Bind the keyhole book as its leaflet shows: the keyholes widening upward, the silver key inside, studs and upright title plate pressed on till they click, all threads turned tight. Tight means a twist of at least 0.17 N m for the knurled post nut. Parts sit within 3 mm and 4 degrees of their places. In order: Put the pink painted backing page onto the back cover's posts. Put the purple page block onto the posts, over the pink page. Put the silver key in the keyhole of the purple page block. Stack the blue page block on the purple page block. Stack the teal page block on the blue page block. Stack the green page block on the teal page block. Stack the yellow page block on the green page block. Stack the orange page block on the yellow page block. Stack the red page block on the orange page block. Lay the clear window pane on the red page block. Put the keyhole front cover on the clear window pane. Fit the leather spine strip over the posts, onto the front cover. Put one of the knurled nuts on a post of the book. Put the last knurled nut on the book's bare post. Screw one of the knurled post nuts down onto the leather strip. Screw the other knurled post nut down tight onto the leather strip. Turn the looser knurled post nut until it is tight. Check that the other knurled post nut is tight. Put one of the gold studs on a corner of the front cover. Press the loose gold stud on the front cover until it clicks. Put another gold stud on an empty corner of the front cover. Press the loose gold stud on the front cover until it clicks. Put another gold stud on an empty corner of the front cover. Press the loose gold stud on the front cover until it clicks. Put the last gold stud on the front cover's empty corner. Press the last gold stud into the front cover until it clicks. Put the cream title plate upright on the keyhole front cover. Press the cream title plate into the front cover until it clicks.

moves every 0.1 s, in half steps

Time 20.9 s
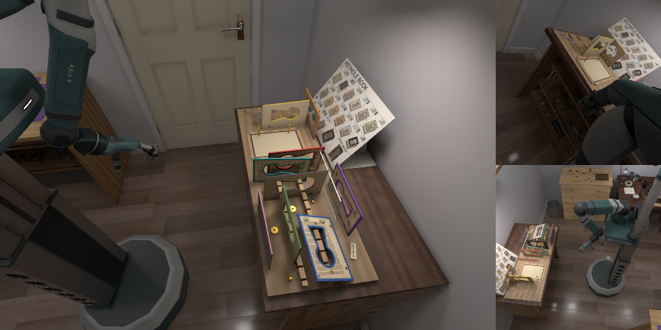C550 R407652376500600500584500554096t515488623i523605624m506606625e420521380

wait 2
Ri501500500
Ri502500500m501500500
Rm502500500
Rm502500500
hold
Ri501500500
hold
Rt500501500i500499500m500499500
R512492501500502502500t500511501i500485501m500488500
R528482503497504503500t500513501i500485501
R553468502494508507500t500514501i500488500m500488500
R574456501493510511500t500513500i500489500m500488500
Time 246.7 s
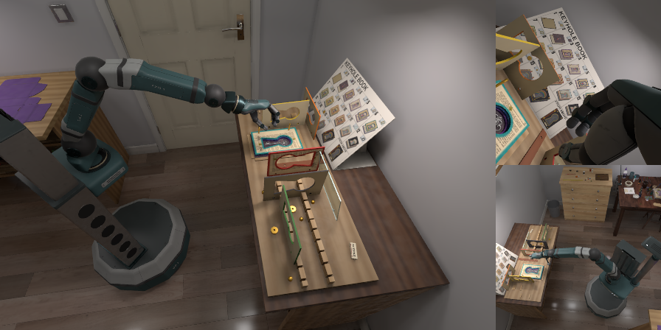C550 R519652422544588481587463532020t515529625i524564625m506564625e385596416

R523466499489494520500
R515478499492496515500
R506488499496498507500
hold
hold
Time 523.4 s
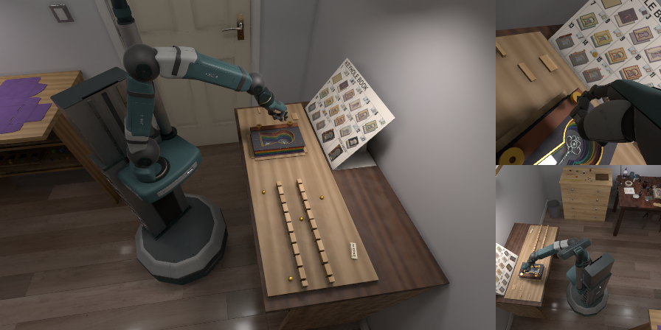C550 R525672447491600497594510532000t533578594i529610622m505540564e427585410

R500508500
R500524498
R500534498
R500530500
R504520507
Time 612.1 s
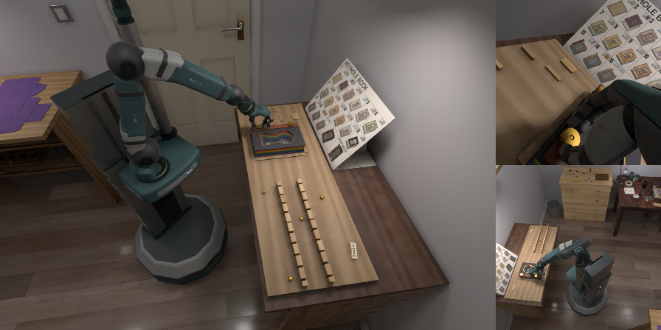C550 R511681453498600505595500533022t516529623i523565624m506568624e417582408

R497502503489484495500
R499500504489484495500t499493502
R499502504489484495500t499496501
R499502504489484495500t499497501m501502501
R497502503489484495500m501500500
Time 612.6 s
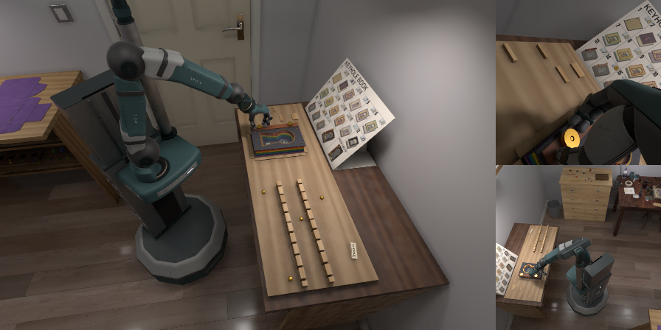C550 R511681453503600496588500547031t516524624i523569625m507571626e417582408

R498504501489484495500
R498504501489484493500m500499499
R498504501489482493500
R498504501493486494500t498498500
R498504500497494497500
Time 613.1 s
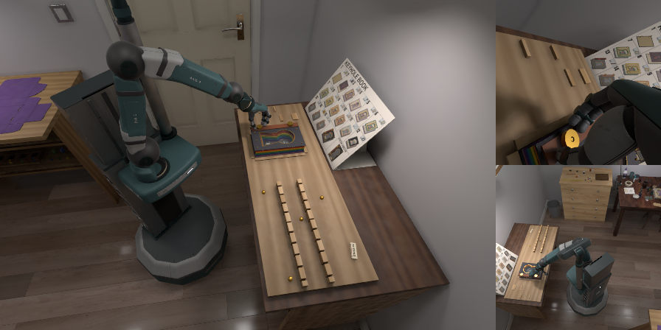C550 R511681454509599488581500558031t516524624i523569625m507569625e417582408

hold
hold
Rt499504500i500496500m500496500
hold
Rt500505500i500496500m500496500
Rt500505500i500496500m500496500
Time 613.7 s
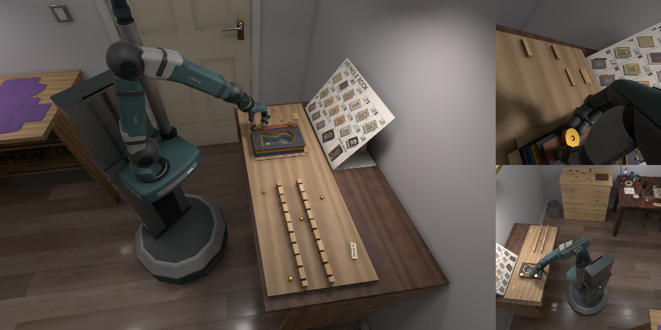C550 R511681453508599488581500558024t515526625i523565625m507565625e417582408

Rt500505500i500496500m500496500
Rt500506499i500496500m500496500
Rt500506499i500496500m499500500
Rt501501500i500498500
Rt501508498i500498499m500496499
Rt502516495i499494497m500492497
Rt503523493i498491497m500490496
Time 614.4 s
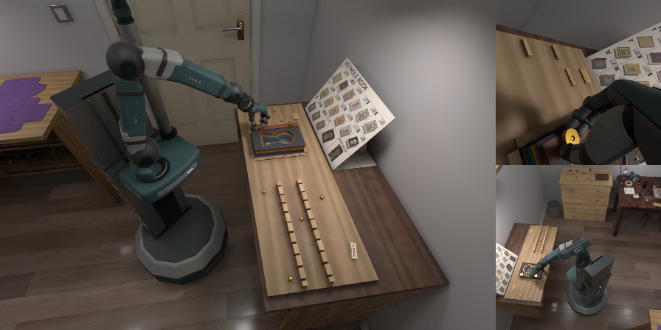C550 R511681453508599488581500558016t515530624i524560625m507562625e417582408

Rt502521493
R502504500502504500500
R502504500507510504500i499491497m499490496
R502502499509516506500
R502502499511518507500
R502502499511518505500
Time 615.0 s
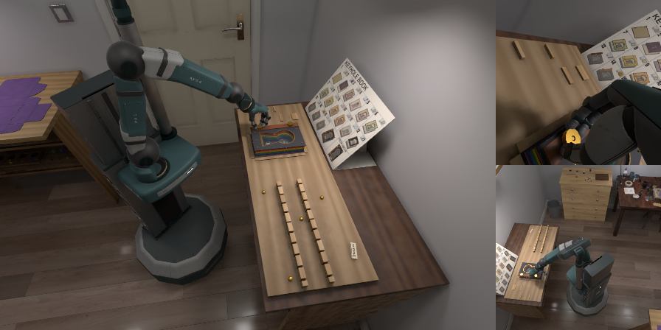C550 R511681453504600493586500550016t513530624i524559625m506562625e417582408

R503502497511516505500
R503502497509516504500t505521493i499493497
R503502497511516505500
R503502497511518505500
R501502496511518505500
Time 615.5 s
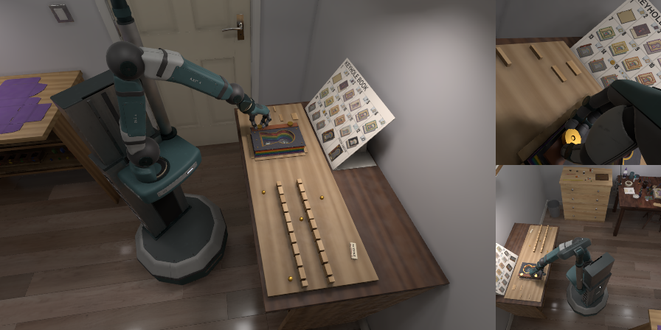C550 R511681453499600502593500537016t513530624i524559624m506562625e417582408

R501502496511518505500
R501502496512518503500
R501502496512518503500t507520493
R501502496512518503500
R500504498512518503500
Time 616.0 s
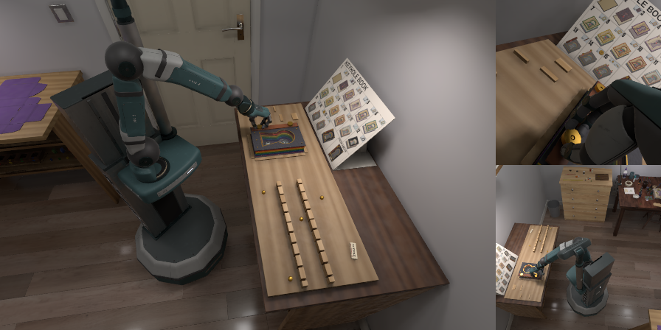C550 R511681453498599513597499523015t514530624i525560624m506562624e417582408

R500504498512518503500
R500504498510514502500
hold
hold
hold
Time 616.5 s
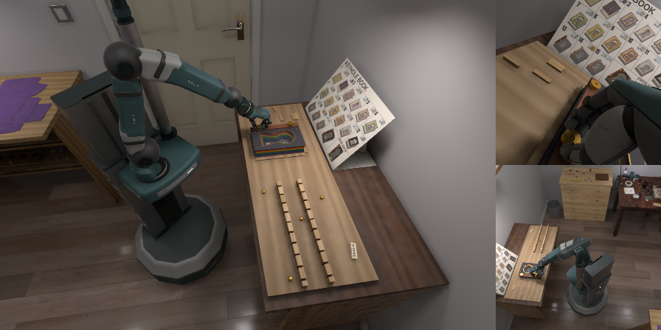C550 R511681453498598519599499514016t514530624i525559624m506561624e416582407

Rt503511497i499496499m500496499
Rt499500500i500500501m500499500
Rt500498500i500502500m500502500
Rt500496500i500504500m500504501
Rt501495500i500508500m500507501
Rt501495500i500508500m500509501
